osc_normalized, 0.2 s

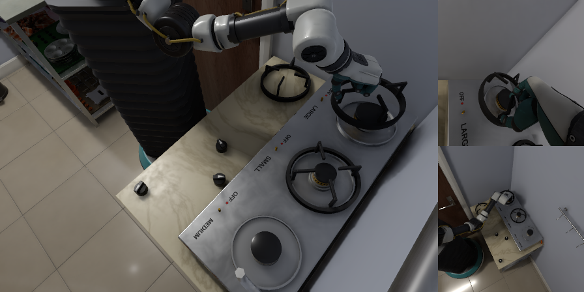R 664 -310 187, 14 3 -99, 97 22 14, 27, tips 15 17 124, 16 74 125, 6 45 63, -10 43 56, -22 42 50. Base. Camera 461 -792 683, -16 51 -84, 98 15 -9

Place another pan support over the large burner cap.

[0.077, -0.059, -0.064, 0.009, -0.010, -0.043, 0.74, 0.000, 0.000, 0.000, 0.000, 0.000, 0.000, 0.000, 0.000, 0.000, 0.000, 0.000, 0.000, 0.000, 0.000, 0.000, 0.000, 0.000, 0.000]
